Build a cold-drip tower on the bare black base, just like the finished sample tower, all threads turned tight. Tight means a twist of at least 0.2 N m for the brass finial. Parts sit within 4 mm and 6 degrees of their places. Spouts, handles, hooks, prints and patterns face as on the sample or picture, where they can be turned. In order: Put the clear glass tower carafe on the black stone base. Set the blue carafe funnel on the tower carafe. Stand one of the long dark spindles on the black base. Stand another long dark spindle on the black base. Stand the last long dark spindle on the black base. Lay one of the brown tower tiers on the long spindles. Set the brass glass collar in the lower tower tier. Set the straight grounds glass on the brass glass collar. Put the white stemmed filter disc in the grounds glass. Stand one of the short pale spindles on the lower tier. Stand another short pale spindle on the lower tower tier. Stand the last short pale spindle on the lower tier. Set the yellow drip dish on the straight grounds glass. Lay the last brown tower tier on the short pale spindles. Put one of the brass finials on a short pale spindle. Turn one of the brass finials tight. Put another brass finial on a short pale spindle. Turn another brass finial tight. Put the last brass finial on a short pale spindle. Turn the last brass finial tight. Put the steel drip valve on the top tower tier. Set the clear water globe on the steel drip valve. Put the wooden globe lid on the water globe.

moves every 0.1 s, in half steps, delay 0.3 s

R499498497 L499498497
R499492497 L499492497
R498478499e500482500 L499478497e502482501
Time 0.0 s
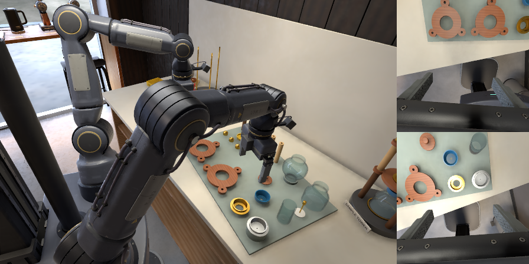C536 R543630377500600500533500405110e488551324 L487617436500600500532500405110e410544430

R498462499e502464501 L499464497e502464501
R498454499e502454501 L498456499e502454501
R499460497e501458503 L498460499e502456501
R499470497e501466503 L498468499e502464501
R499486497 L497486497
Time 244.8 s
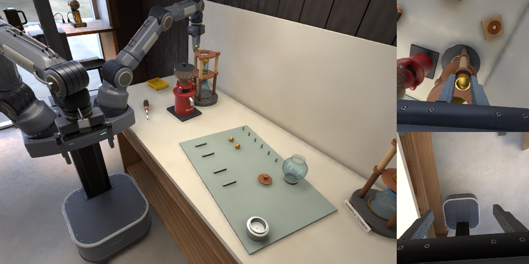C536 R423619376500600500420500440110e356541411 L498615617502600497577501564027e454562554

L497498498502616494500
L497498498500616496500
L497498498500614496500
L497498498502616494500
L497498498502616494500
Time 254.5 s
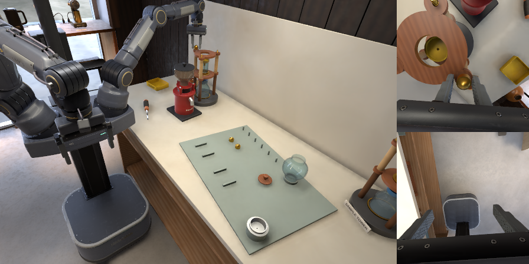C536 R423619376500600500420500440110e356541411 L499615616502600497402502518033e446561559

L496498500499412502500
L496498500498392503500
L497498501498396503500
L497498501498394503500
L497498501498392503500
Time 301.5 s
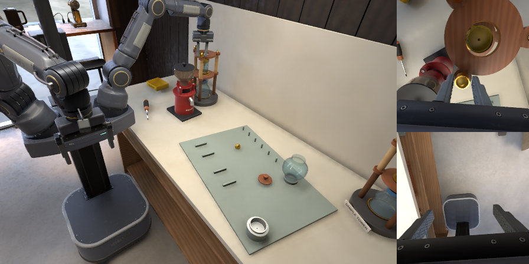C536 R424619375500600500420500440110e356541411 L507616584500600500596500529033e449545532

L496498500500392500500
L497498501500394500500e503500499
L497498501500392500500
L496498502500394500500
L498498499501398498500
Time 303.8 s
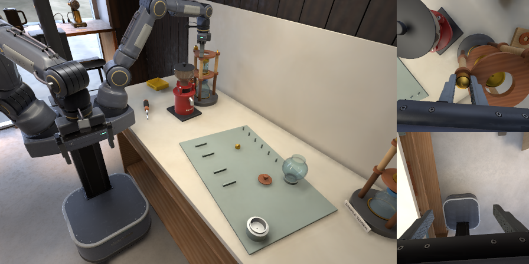C536 R424619376500600500420500440110e357541411 L507616584500600500535500594025e450544530

L497498501500614500500e492502512
L497498501500614500500
L497498501500614500500
L497498501500616500500
L499498502500616500500
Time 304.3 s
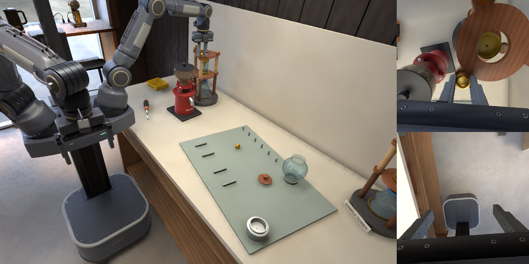C536 R423619375500600500420500440110e357541411 L507616583500600500598500518025e448544533

L499498502500614500500
L499498502500616500500
L499498502500616500500
L500498500500614500500
L500498500500616500500
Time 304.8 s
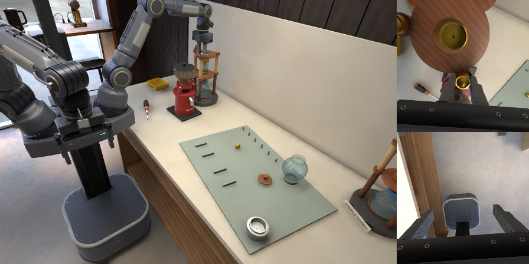C536 R423619375500600500420500440110e357541411 L506616584500600500564500423025e447544534

L500498500500616500500
L500498500500616500500e492500512
L500498500498614499500
L500498500498618499500
L499498497498614499500
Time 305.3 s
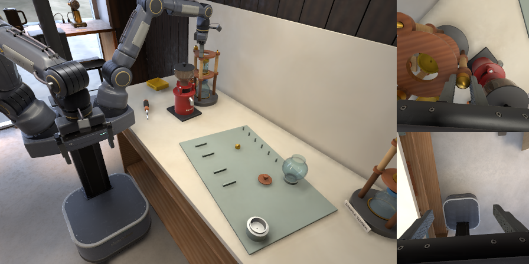C536 R424619376500600500420500440110e357541411 L506616584500600500467500406025e446544536

L499498497498614499500
L499498497498614499500
L499498497498614499500
L499498497498606499510
L498498499498570499508
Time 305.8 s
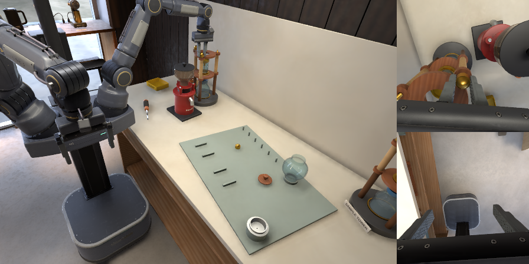C536 R424619376500600500420500440110e357541411 L506616584500600500402500483025e445544537

L498498499498528499500
hold
hold
L496500500
hold
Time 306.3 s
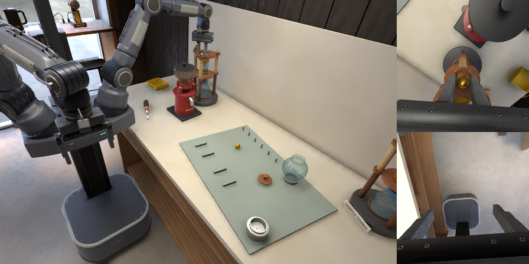C536 R423619375500600500420500440110e357541411 L507616584500600500406500534033e444544538

hold
hold
L497498501500456500500
L497498501500412500500
L497496501500394500500
L497496501500394500500e503502499
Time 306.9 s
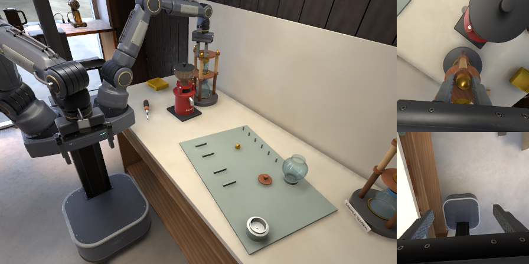C536 R423619375500600500420500440110e357541411 L507616584500600500405500531033e444544538

L497498501500390500500
L496500500500392500500
L496498500500394500500
L497498501500392500500
L497498501500394500500
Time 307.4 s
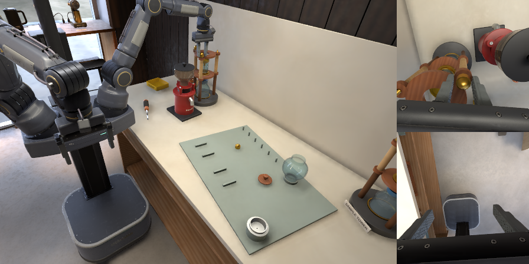C536 R423619376500600500420500440110e357541411 L507616584500600500420500439033e445544536

L497498501500394500500
L497498501500394500500
L497498501500392500500
L496498500500392500500
L496498500500394500500e500500500
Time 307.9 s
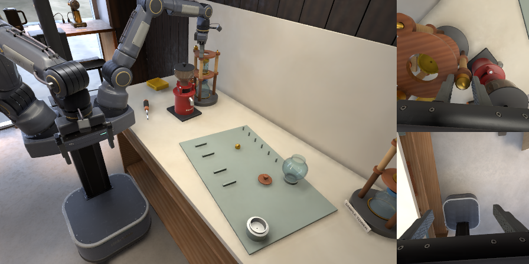C536 R424619376500600500420500440110e357541411 L507616584500600500506500400033e447544535

L497498501498394499500
L496498502498390499500
L497498501500390500500
L497498501500392500500
L497498501500392500500
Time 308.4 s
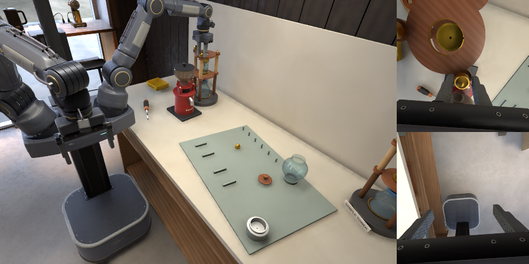C536 R423619376500600500420500440110e356541411 L507616584500600500586500450033e448545534

L497498501500392500500
L496498500500392500500
L496498500500390500500
L497496501500390500500
L497498501500394500500
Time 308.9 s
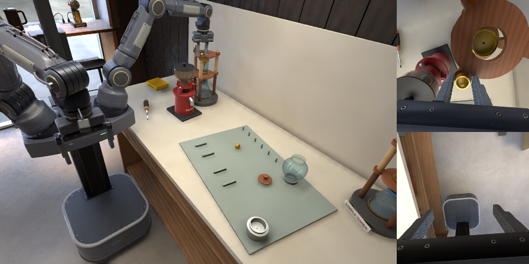C536 R424619376500600500420500440110e357541411 L507616584500600500590500543033e449545532

L497498501501394498500
L497498501500392500500e501500498
L497496501500390500500
L497498501500398500500
L498498499500438500500
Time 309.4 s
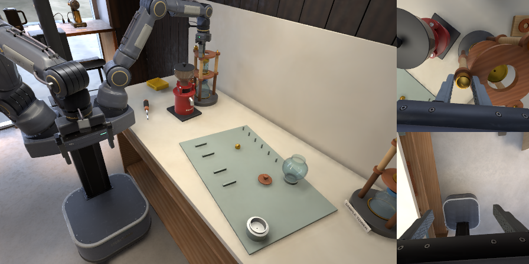C536 R424619376500600500420500440110e357541411 L507616584500600500514500599033e450545530

L497498501500476500500
hold
L496498500500500500467
hold
hold
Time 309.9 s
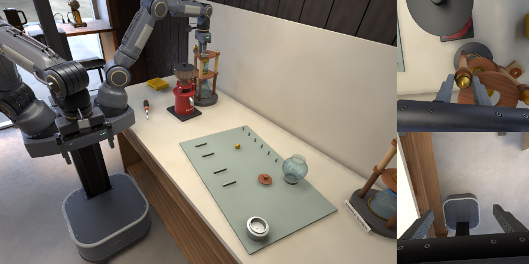C536 R424619375500600500420500440110e357541411 L507615584500600500456500590033e451545530

L497498501
hold
hold
hold
hold
